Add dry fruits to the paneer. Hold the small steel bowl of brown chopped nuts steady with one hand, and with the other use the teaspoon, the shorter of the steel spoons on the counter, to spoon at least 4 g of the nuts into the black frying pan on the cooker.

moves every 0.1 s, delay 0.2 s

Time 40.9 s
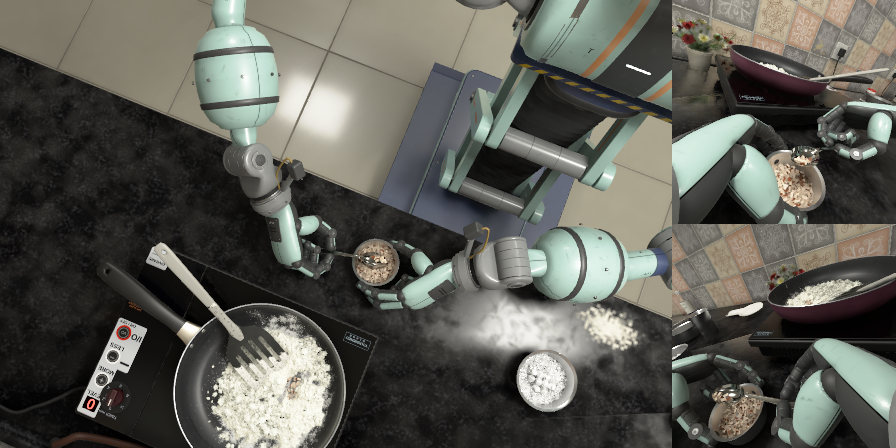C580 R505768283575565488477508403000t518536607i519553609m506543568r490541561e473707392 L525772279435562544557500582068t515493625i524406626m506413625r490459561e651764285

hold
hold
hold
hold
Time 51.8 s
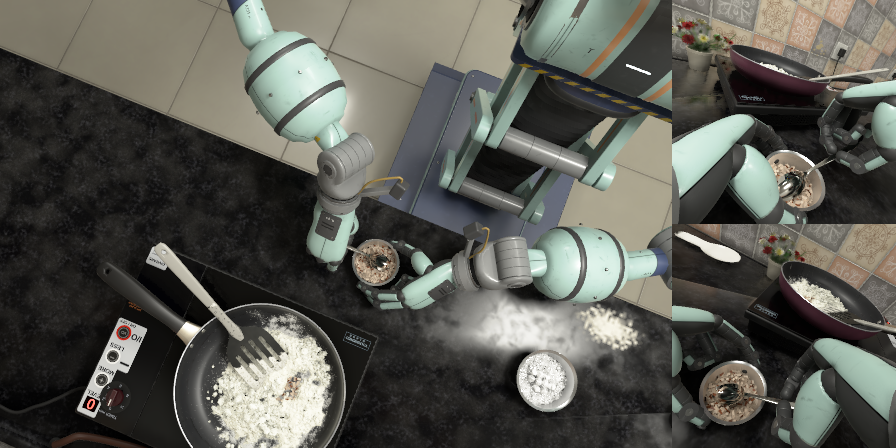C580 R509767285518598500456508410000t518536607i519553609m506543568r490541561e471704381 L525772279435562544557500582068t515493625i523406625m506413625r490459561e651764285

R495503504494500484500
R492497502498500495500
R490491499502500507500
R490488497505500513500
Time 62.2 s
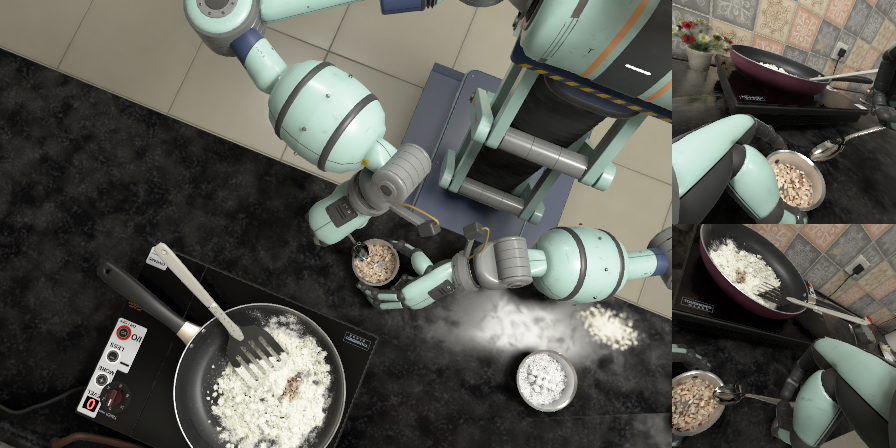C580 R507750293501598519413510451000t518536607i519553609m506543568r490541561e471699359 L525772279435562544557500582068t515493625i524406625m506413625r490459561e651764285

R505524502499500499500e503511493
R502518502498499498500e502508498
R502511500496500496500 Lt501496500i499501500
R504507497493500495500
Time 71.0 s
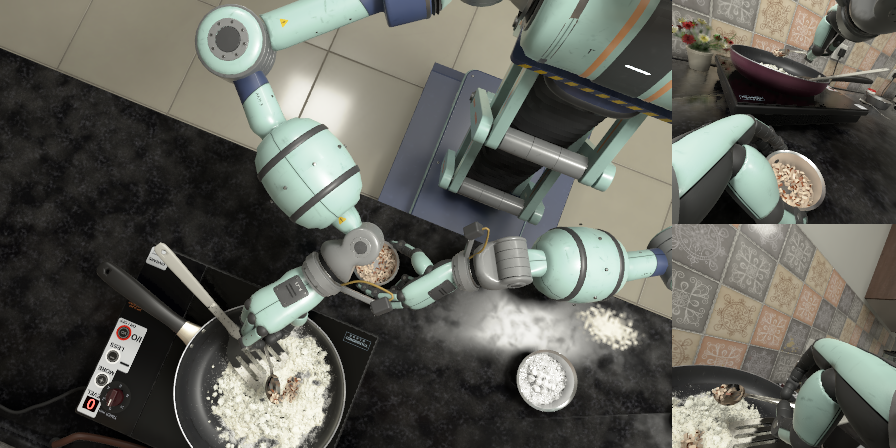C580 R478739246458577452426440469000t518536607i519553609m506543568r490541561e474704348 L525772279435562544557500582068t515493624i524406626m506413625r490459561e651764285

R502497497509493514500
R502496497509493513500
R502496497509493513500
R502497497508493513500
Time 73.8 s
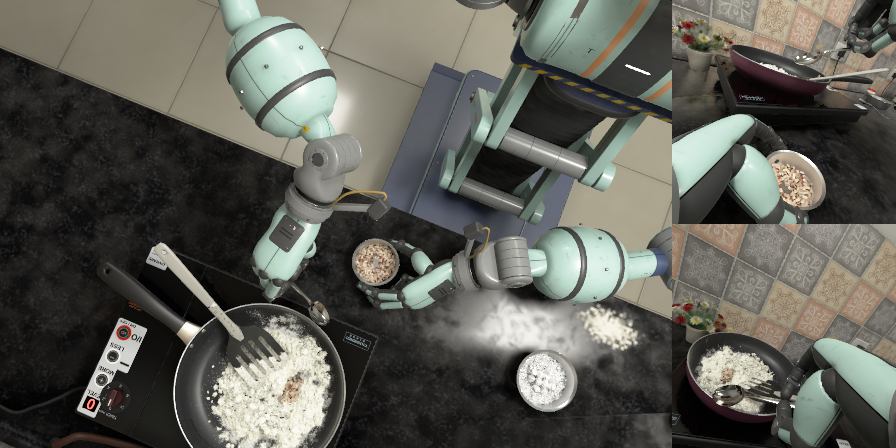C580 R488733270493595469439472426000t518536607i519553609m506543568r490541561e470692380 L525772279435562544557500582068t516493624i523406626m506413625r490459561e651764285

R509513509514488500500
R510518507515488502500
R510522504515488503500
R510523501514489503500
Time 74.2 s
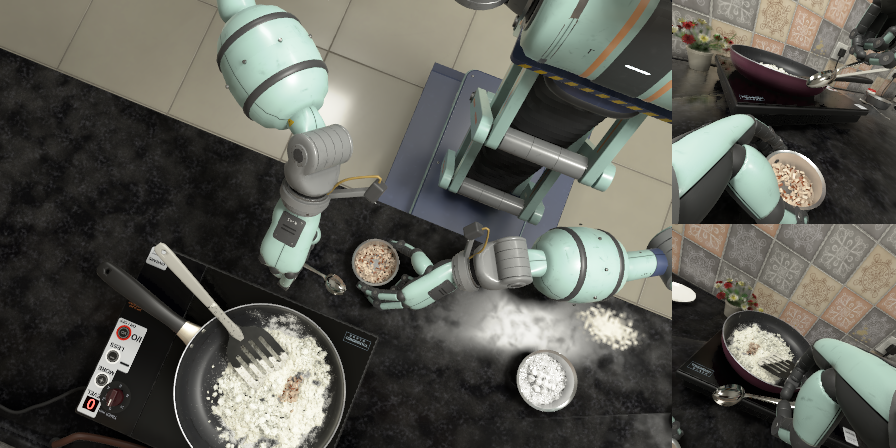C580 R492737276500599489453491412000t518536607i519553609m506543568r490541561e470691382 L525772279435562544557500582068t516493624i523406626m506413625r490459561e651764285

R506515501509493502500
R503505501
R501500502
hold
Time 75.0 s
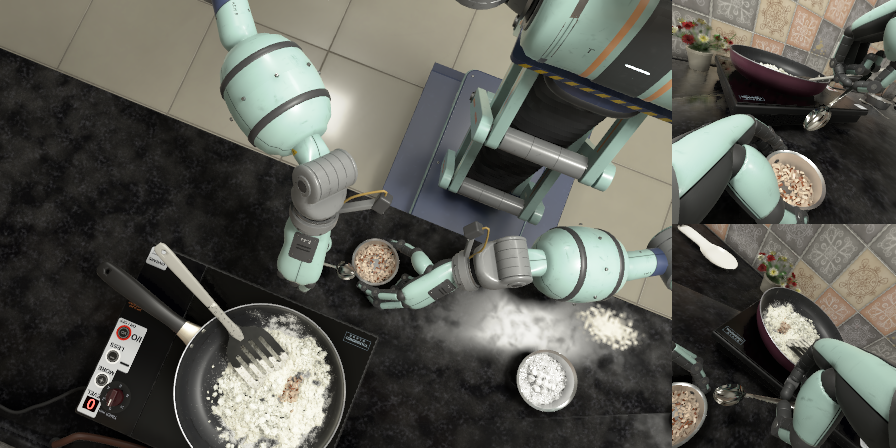C580 R496746277496600509467507406000t518536607i519553609m506543568r490541561e469692374 L525772279435562544557500582068t516493624i523406626m506413625r490459561e651764285

hold
hold
hold
R511503502502495503500
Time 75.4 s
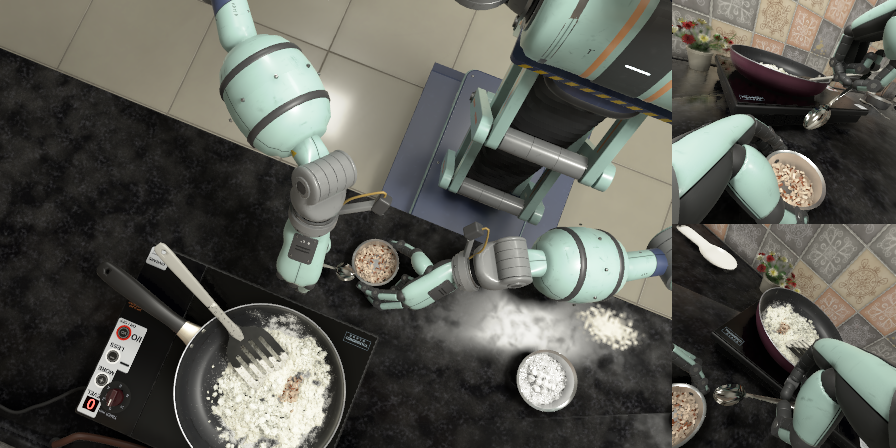C580 R495746277496600509467507406000t518536607i519553609m506543568r490541561e469692373 L525772279435562544557500582068t516493624i523406626m506413625r490459561e651764285

R520507503504490506500
R522513505504488507500e501500475
R517518506504490506500e501503480
R510522507e501507485
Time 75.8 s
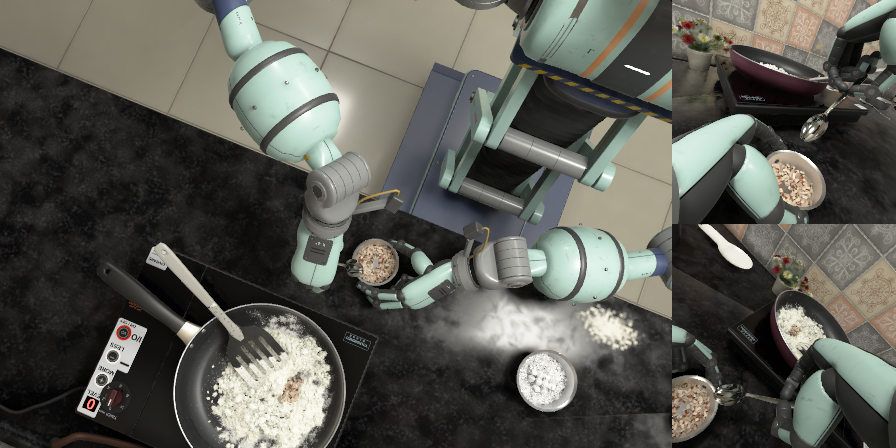C580 R500748278489599512475509403000t518536607i519553609m506543568r490541561e470692370 L525772279435562544557500582068t516493624i523406626m506413625r490459561e651764285

R505526508
R502523505500500499500
R502517503500500497500
R504511501500500494500
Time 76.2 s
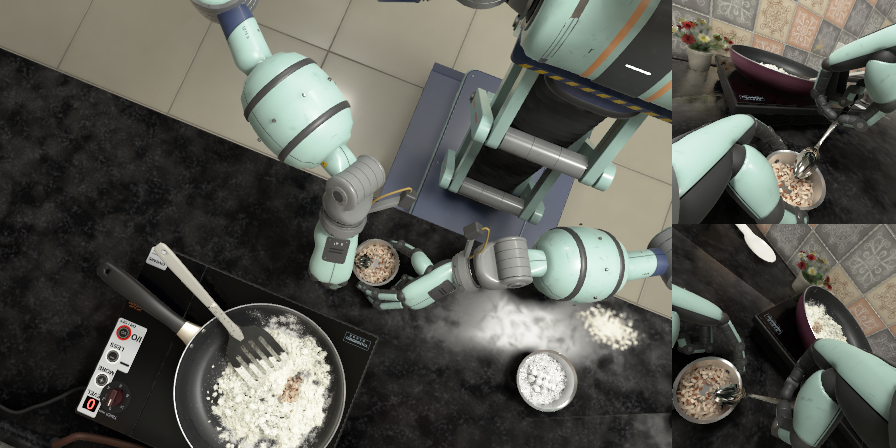C580 R504758280485598514481511402000t518536607i519553609m506543568r490541561e470694368 L525772279435562544557500582068t516493624i523406626m506413625r490459561e651764285

R506506501499500492500
R508503501499500492500
R509502501500500493500
R511502501500500494500
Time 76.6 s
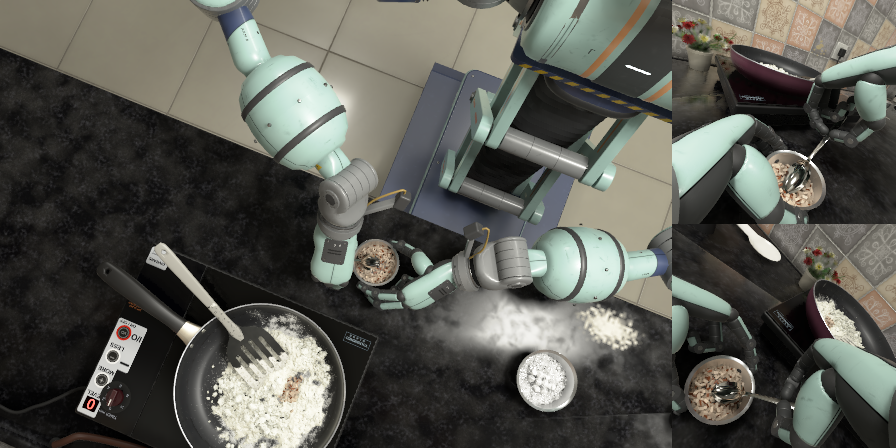C580 R506763280494599513483512402000t518536607i519553609m506543568r490541561e470697369 L525772279435562544557500582068t516493624i523406626m506413625r490459561e651764285

R510503501500500494500
R503505502500500489500
R495507502500500484500
R492509502499501482500
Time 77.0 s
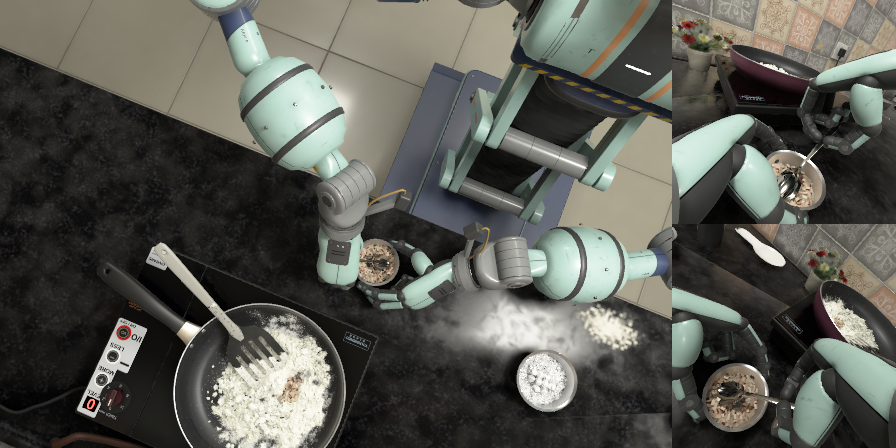C580 R510765280504599514484514402000t518536607i519553609m506543568r490541561e470697369 L525772279435562544557500582068t516493624i523406626m506413625r490459561e651764285

R492509502499501482500
R494508501500500481500
R495505501500500483500
R496498502499500495500
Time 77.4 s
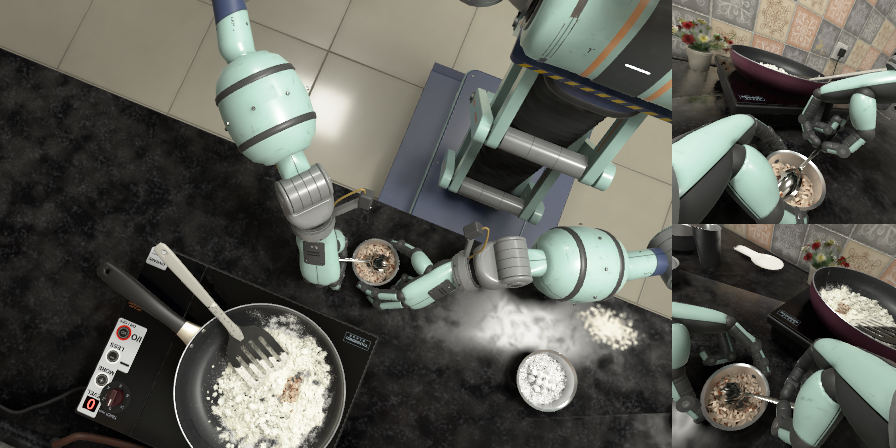C580 R508769280530594514488518402000t518536607i519553609m506543568r490541561e470698375 L525772279435562544557500582068t516493624i523406626m506413625r490459561e651764285

R496493504499500507500
R496490504500500512500
R495490504501500513500
R495490504500500514500
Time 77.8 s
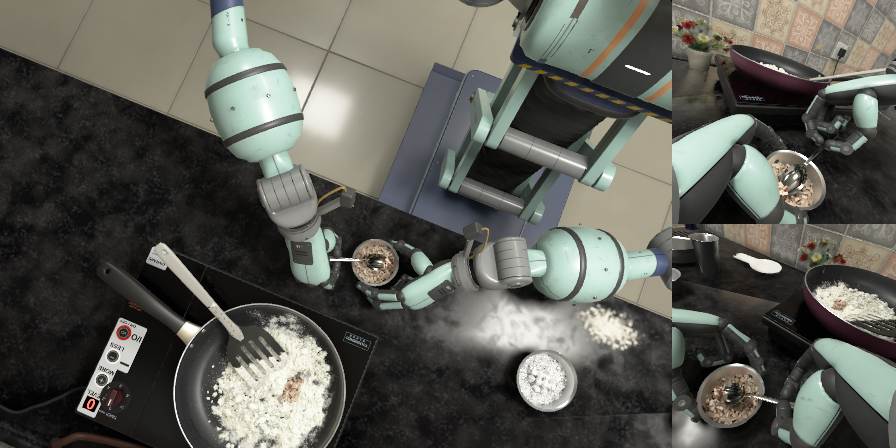C580 R505767281531594513489517402000t518536607i519553609m506543568r490541561e470698378 L525772279435562544557500582068t516493624i523406626m506413625r490459561e651764285

R496492504500500514500
R500497503501500512500e499497482
R506501502500500509500
R509503501500500503500
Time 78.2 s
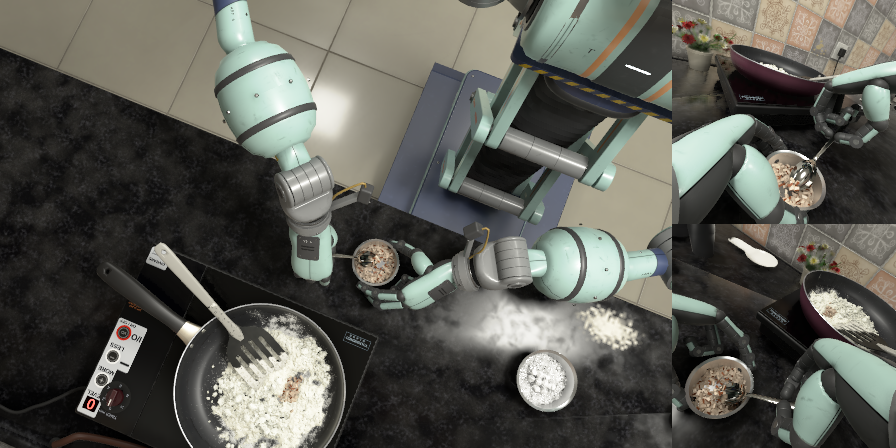C580 R503765282514598513485515402000t518536607i519553609m506543568r490541561e470697378 L525772279435562544557500582068t516493624i523406626m506413625r490459561e651764285

R511504500500500497500
R511504500500500494500
R510503501500500493500
R503506501500500489500
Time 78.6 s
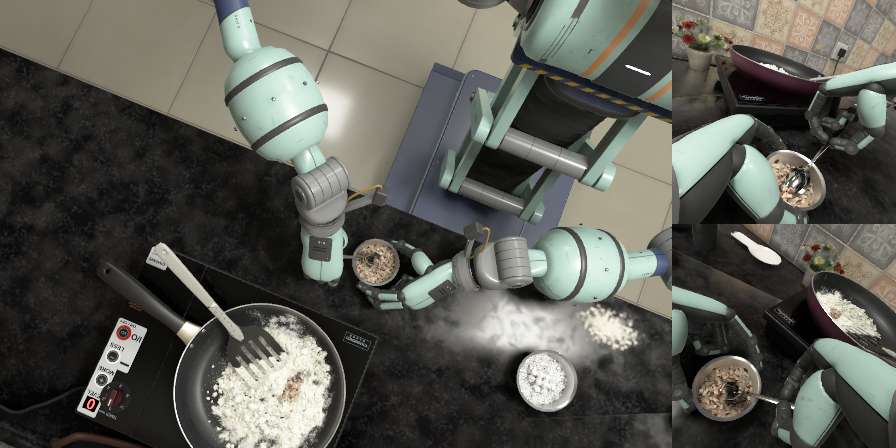C580 R506766281512598513485515402000t518536607i519553609m506543568r490541561e470697375 L525772279435562544557500582068t516493624i523406626m506413625r490459561e651764285

R497508501500500484500
R494507502499500482500
R495503501499500484500
R494496499499501496500
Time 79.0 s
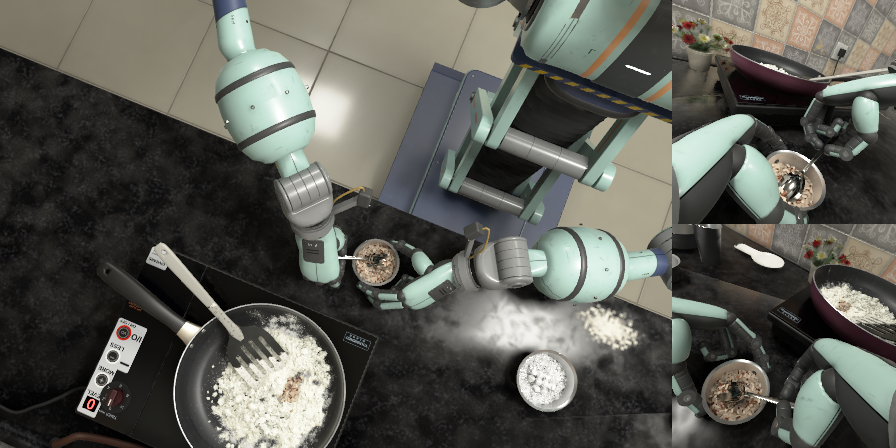C580 R508769281530594514488518402000t518536607i519553609m506543568r490541561e470698376 L525772279435562544557500582068t516493624i523406626m506413625r490459561e651764285

R492491496500500508500
R492489494500500514500
R493490495500500515500
R498496498500500513500
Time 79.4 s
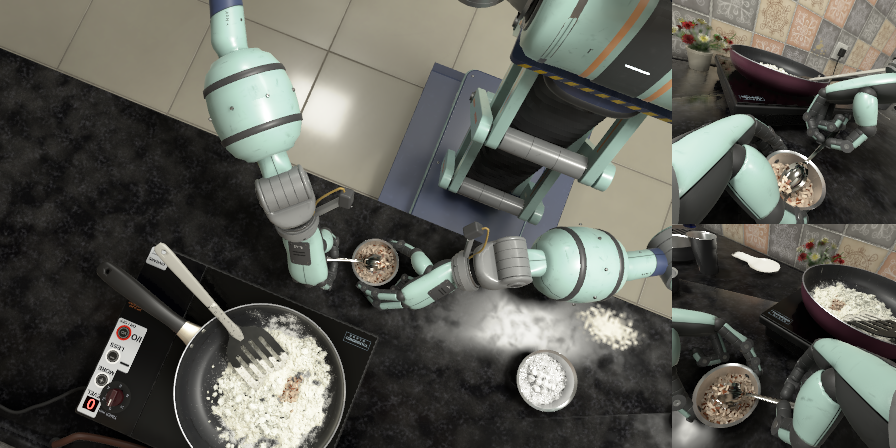C580 R504767280531594513489518402000t518536607i519553609m506543568r490541561e470698377 L525772279435562544557500582068t516493624i523406626m506413625r490459561e651764285

R504501500500500510500
R509503501500500504500
R512502502500500499500
R513502503500500497500
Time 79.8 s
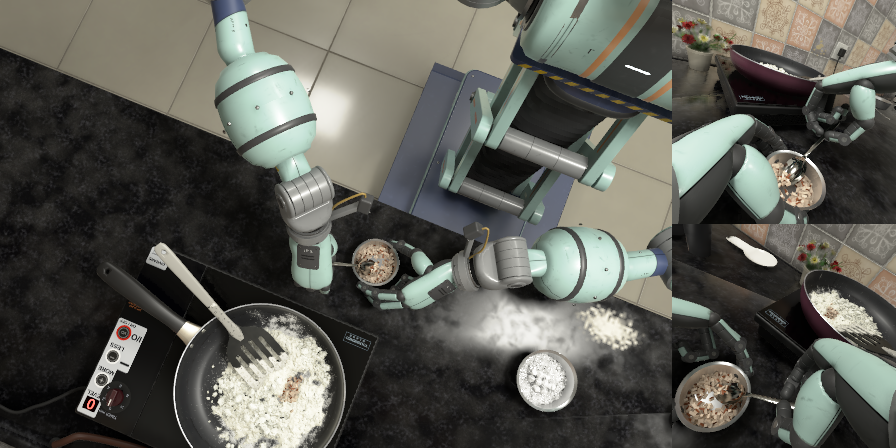C580 R504767278515598513486515402000t518536607i519553609m506543568r490541561e470697373 L525772279435562544557500582068t516493624i523406626m506413625r490459561e651764285

R511502503500500496500
R505505502500500490500
R498508501500500484500
R495506501500500484500
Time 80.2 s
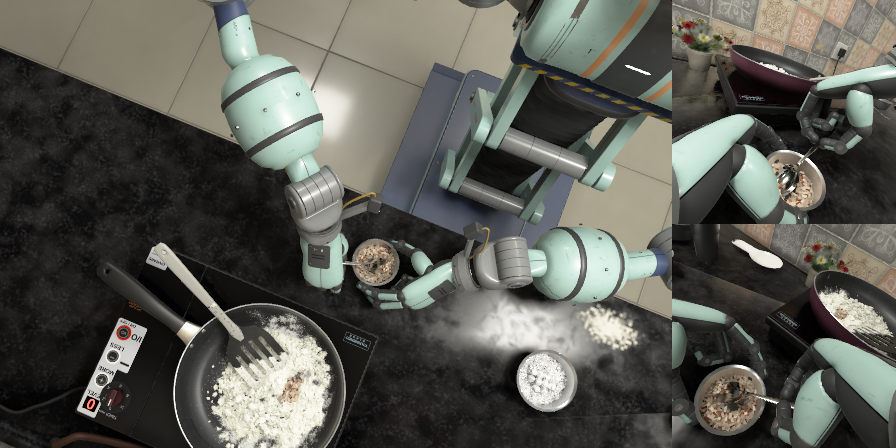C580 R508768279523596513487517402000t518536607i519553609m506543568r490541561e470698373 L525772279435562544557500582068t516493624i523406626m506413625r490459561e651764285

R496502501500500485500
R497499501499501484500e500502492
R497499501499501483500
R497499503499503484500
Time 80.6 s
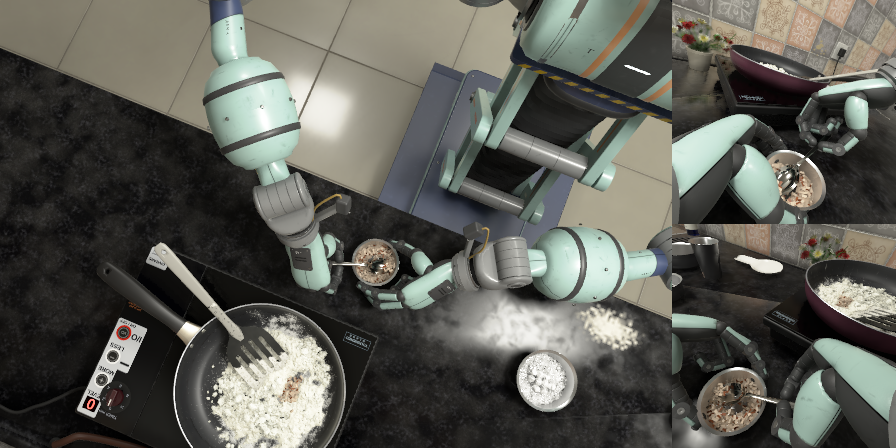C580 R507770279543589514491519402000t518536607i519553609m506543568r490541561e470699375 L525772279435562544557500582068t516493624i523406626m506413625r490459561e651764285

R498499506499505486500
R498499508499507487500
R498499509499507487500
R497498510499507488500
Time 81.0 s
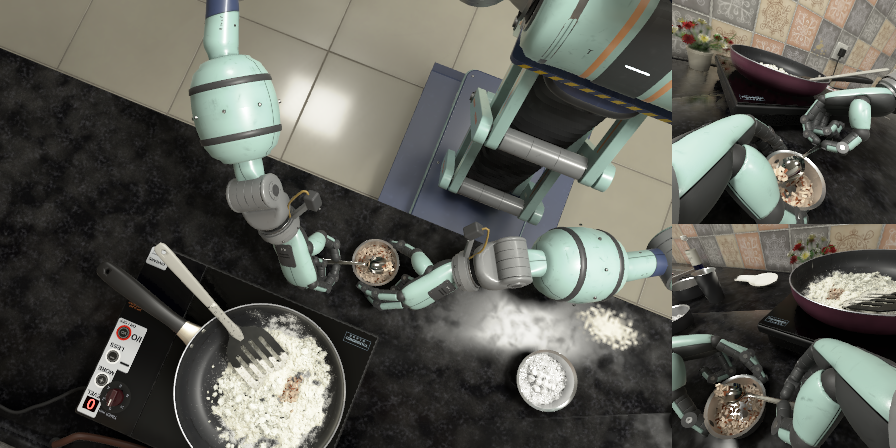C580 R507769280563577510491520402000t518536607i519553609m506543568r490541561e470700378 L525772279435562544557500582068t516493624i523406626m506413625r490459561e651765285

R496498511499507489500
R497498507499505493500
hold
hold
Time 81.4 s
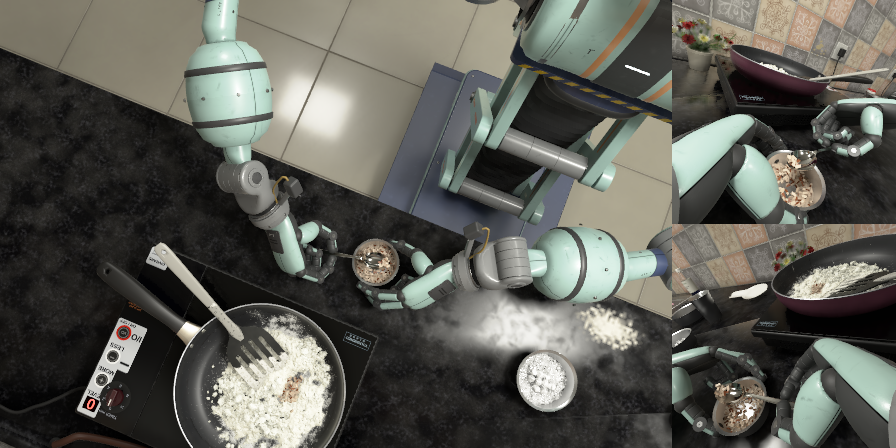C580 R506768283576565501484521404000t518536607i519553609m506543568r490541561e471701384 L525772279435562544557500582068t516493624i523406626m506413625r490459561e651765285

hold
hold
hold
hold
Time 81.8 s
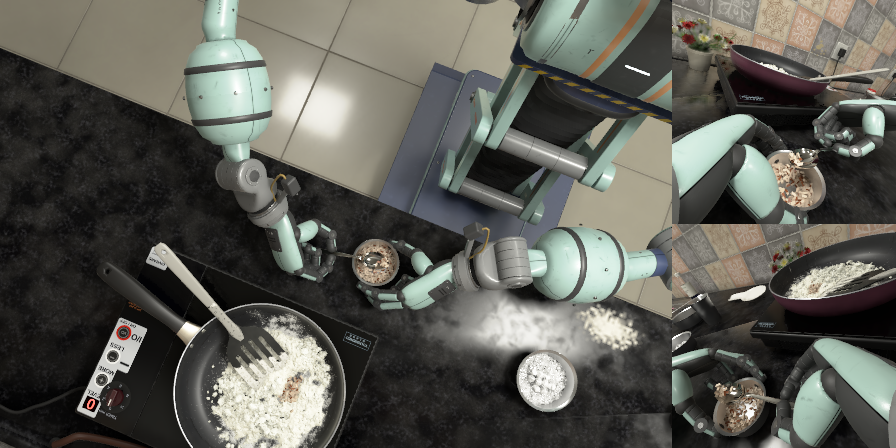C580 R506768283576565501484521404000t518536607i519553609m506543568r490541561e471701384 L525772279435562544557500582068t516493624i523406626m506413625r490459561e651765285

hold
hold
hold
hold
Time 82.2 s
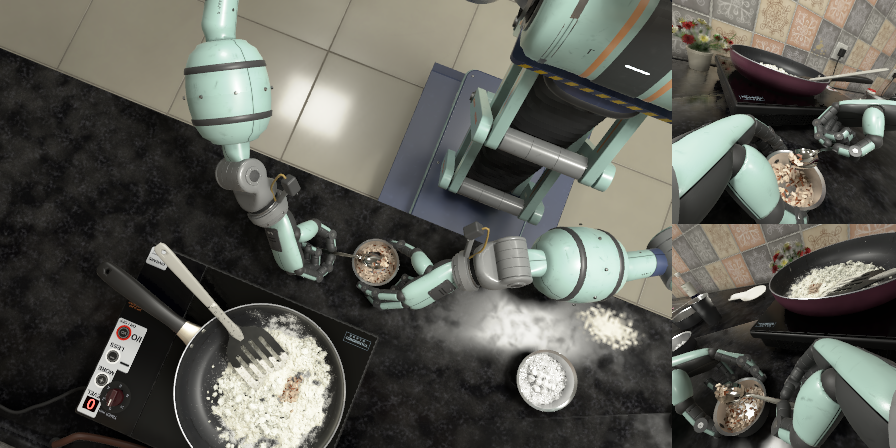C580 R506768283576565501484521404000t518536607i519553609m507543568r490541561e471701384 L525772279435562544557500582068t516493624i523406626m506413625r490459561e651765285

hold
R498488504501508500500
R496478505501515500500
R496474506500518500500
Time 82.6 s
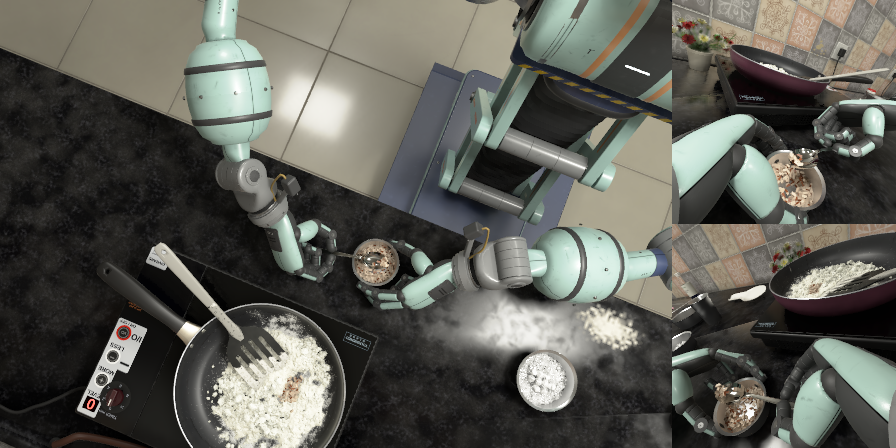C580 R506768283576565500483521404000t518536607i519553609m506543568r490541561e471701384 L525772279435562544557500582068t516493624i523406626m506413625r490459561e651765285

R496477507500519500500
R496480505499519500500
R496483502498518501500
R495485498498517502500
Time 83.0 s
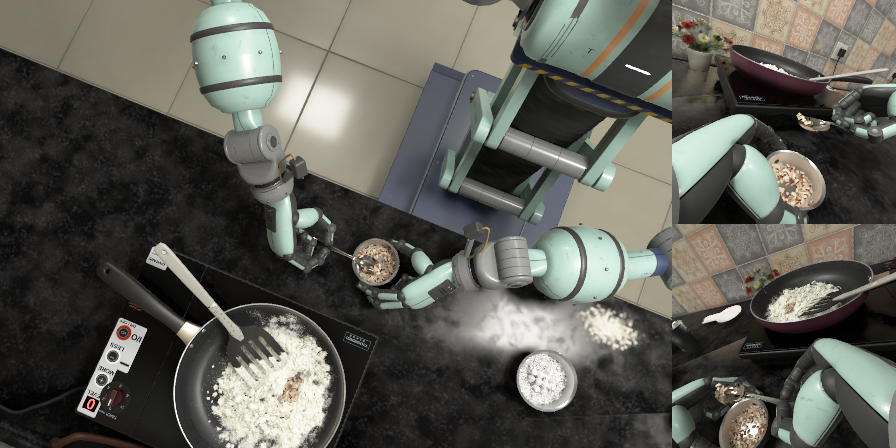C580 R503758284573565480457521412000t518536607i519553609m506543568r490541561e472696395 L525772279435562544557500582068t516493624i523406626m506413625r490459561e651765285

R494486494497516502500
R493488490497516503500
R492489488497517504500
R491490486497517505500
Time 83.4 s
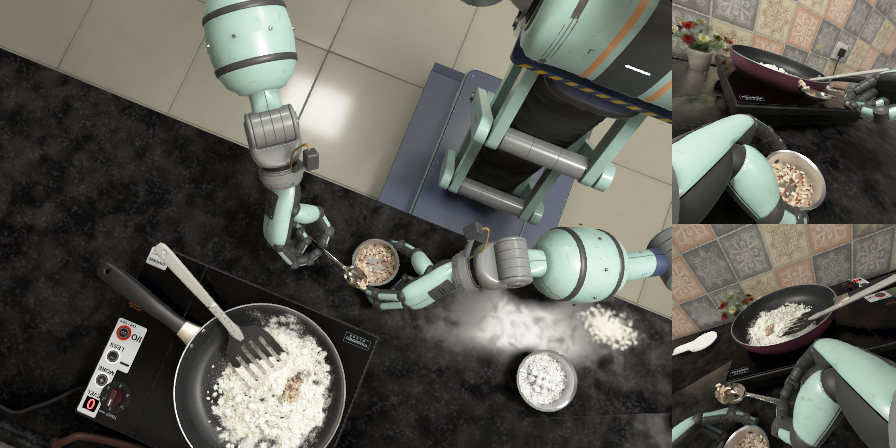C580 R499751281562566458434516427000t518536607i519553609m506543568r490541561e474694400 L525772279435562544557500582068t516493624i523406626m506413625r490459561e651765285

R490490484498517505500
R488491482499518505500
R486492480500518505500
R484492476502518506500e492506452
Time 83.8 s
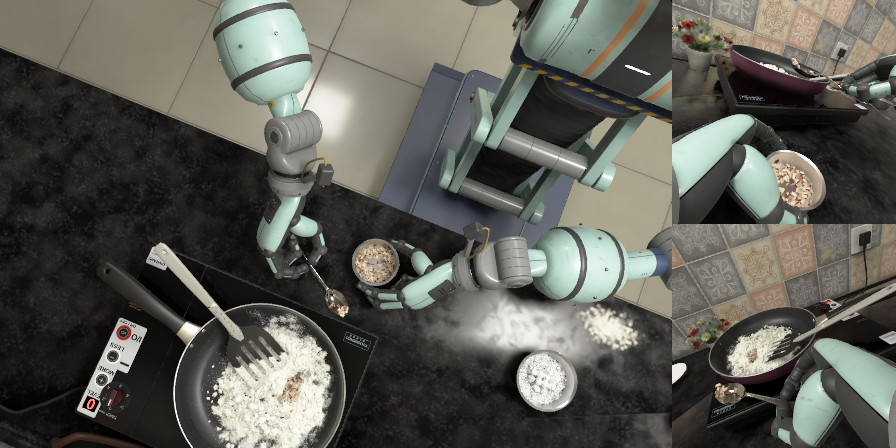C580 R494747273544569442416508446000t518536607i519553609m506543568r490541561e472696394 L525772279435562544557500582068t516493624i523406626m506413625r490459561e651765285

R482493473503518506500
R480493469504517507500
R479495468505516508500
R483493472505515510500
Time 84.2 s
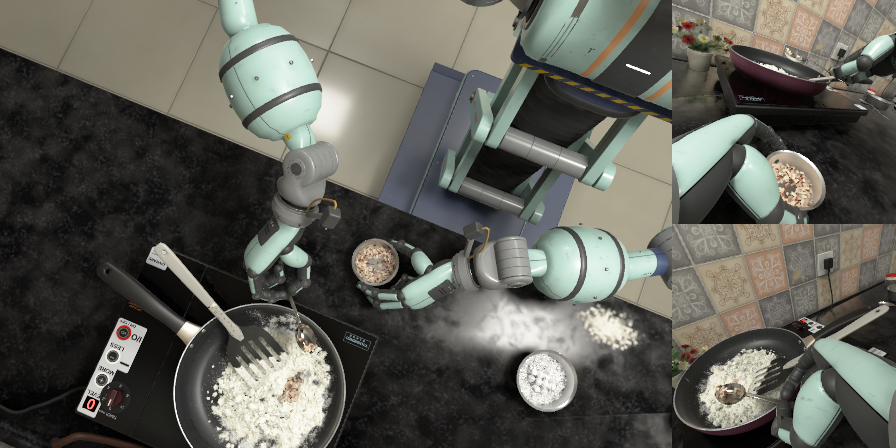C580 R486745262524573436406502467000t518536607i519553609m506543568r490541561e470697383 L525772279435562544557500582068t516493624i523406626m506413625r490459561e651764285

R488493478506514512500
R494494484506510514500
R498495490506505516500e508500458
R501496495505501517500
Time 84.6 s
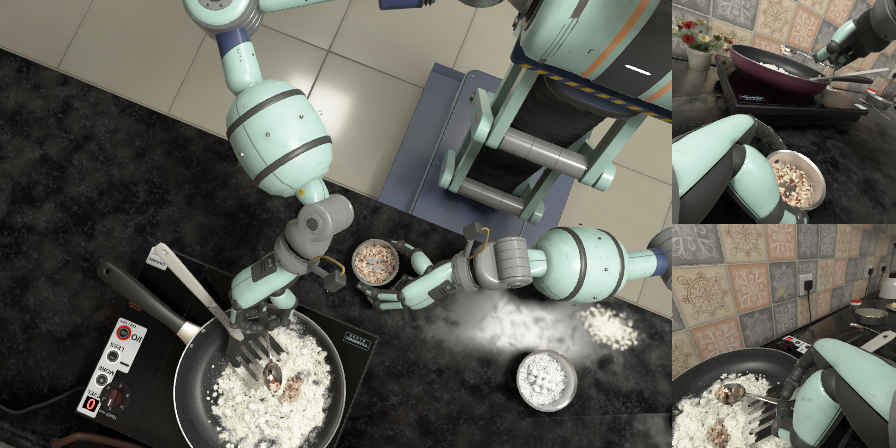C580 R478742251499580440401489487000t518536607i519553609m506543568r490541561e470699363 L525772279435562544557500582068t516493624i523406626m506413625r490459561e651764285

R502496497505498518500
R503497498506496517500
R502497498506495517500
R503497497506494517500
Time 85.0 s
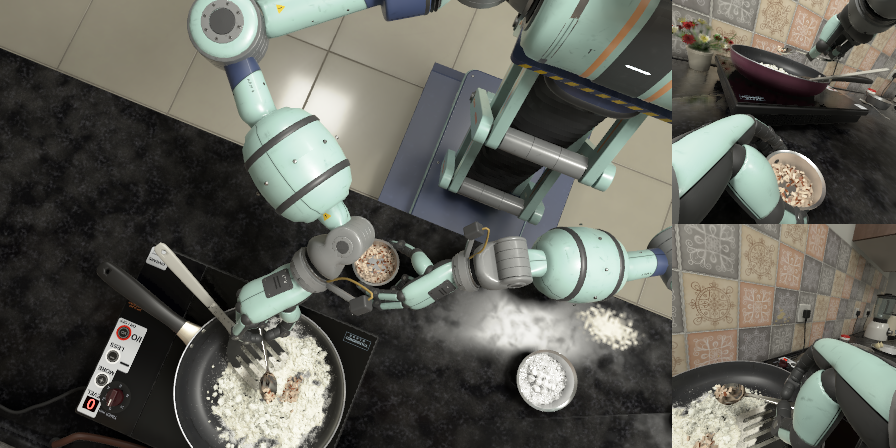C580 R478741248478582446407466486000t518536607i519553609m506543568r490541561e473698352 L525772279435562544557500582068t516493624i523406626m506413625r490459561e651764285

R503497497506493516500e505497483
R502497498507493515500
R502497498507492515500
R502497497507492515500
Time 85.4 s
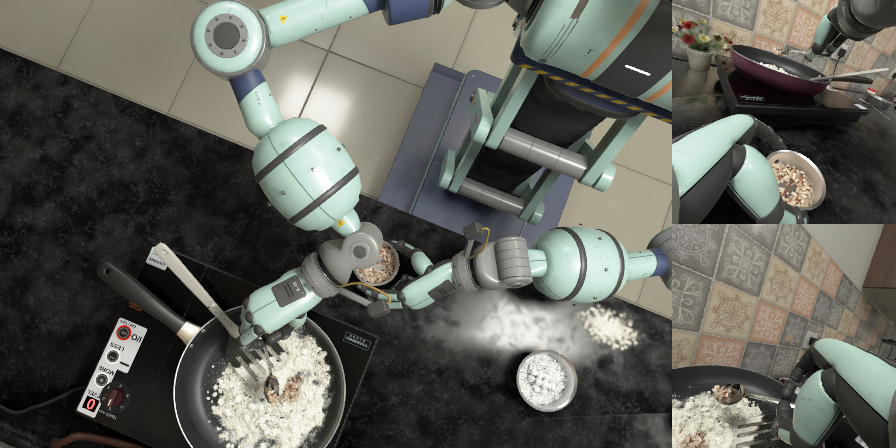C580 R478740246462579452422445472000t518536607i519553609m506543568r490541561e474697347 L525772279435562544557500582068t516493624i523406626m506413625r490459561e651765285

R502497497508493515500
R502496496509493514500
R502496496509493514500
R502497497509492514500e505496487
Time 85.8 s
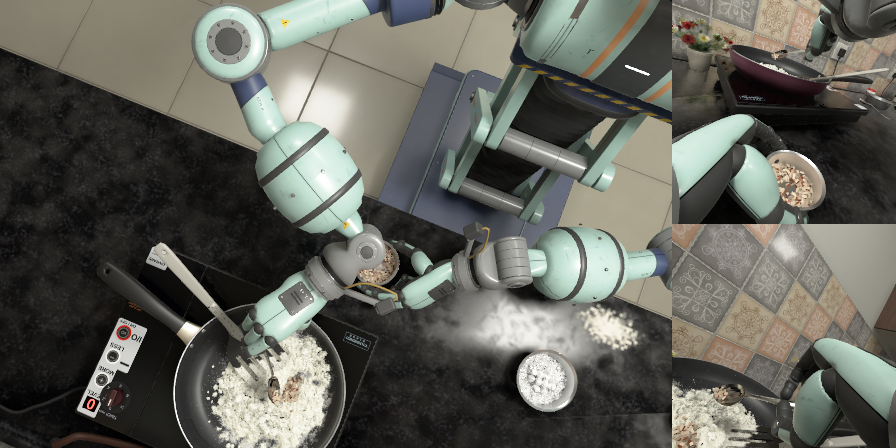C580 R478739245451575456437434459000t518536607i519553609m506543568r490541561e474696346 L525772279435562544557500582068t516493624i523406626m506413625r490459561e651765285

R502497497509492514500
R502497498506495510500
R501500500503498504500
R501499501
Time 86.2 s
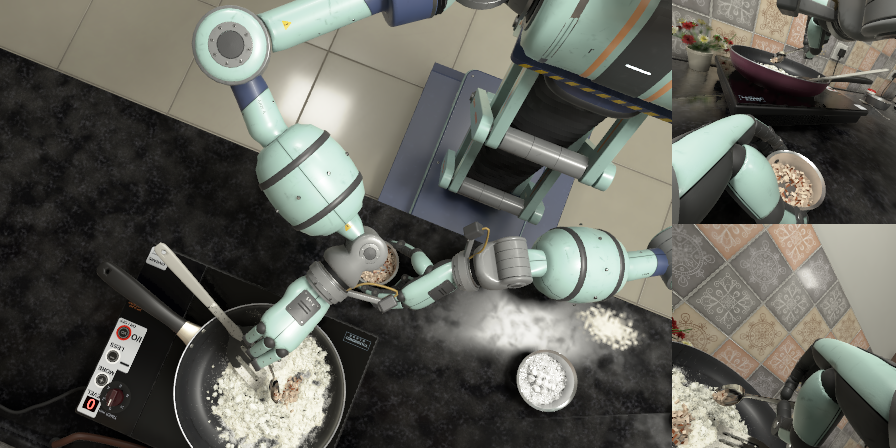C580 R478737243440569460457430443000t518536607i519553609m506543568r490541561e475694344 L525772279435562544557500582068t516493624i523406626m506413625r490459561e651764285

R501499502500500500500
R501499502
hold
hold
